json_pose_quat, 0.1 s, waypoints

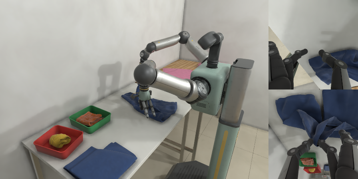R 586 0 191, 7 19 -98, -100 4 -6, 0, tips 0 -8 146, 23 78 145, 0 8 148, -23 89 140. L 379 266 135, 0 0 -100, 86 -51 0, 31, tips 0 25 145, 23 -101 130, 0 -24 146, -23 -103 129. Base. Camera -180 1178 764, 52 -75 -41, -82 -57 0
{"right": {"position": [0.586, 0.000, 0.191], "rotation": [0.089, -0.691, 0.716, 0.044], "gripper": 0.000, "thumb": [0.000, -0.008, 0.146], "index": [0.023, 0.078, 0.145], "middle": [0.000, 0.008, 0.148], "ring": [-0.023, 0.089, 0.140]}, "left": {"position": [0.379, 0.266, 0.135], "rotation": [0.001, 0.869, 0.496, 0.001], "gripper": 0.031, "thumb": [0.000, 0.025, 0.145], "index": [0.023, -0.101, 0.130], "middle": [0.000, -0.024, 0.146], "ring": [-0.023, -0.103, 0.129]}, "base": [0.000, 0.000, 0.000]}

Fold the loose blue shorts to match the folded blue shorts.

{"right": {"position": [0.605, 0.056, 0.186], "rotation": [0.092, -0.691, 0.716, 0.045], "thumb": [0.000, 0.019, 0.130], "middle": [0.000, -0.033, 0.120]}, "left": {"index": [0.023, -0.103, 0.129]}}
